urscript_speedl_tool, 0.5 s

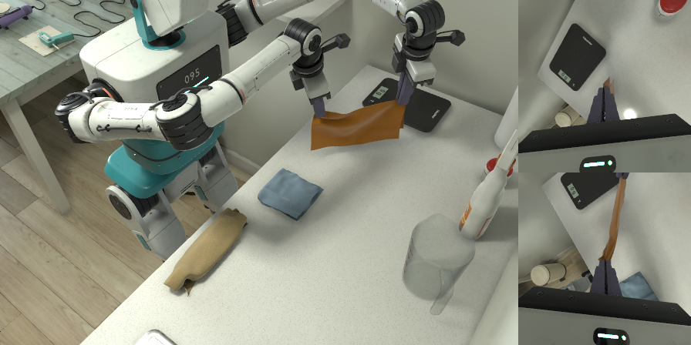R 130 765 906, 22 95 24, 23 18 -96, 2. L 342 763 946, 6 97 22, 20 20 -96, 3. Base. Camera 1837, -2 74 68, 100 3 0

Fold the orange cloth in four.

speedl(in_tool([0.009, -0.044, 0.010, 0.07, 0.07, 0.50]), a=5) # right
rq_move(255) # right
speedl(in_tool([-0.008, 0.064, -0.014, 0.16, 0.11, 0.51]), a=5) # left
rq_move(243) # left
set_base([0.000, 0.000, 0.000])
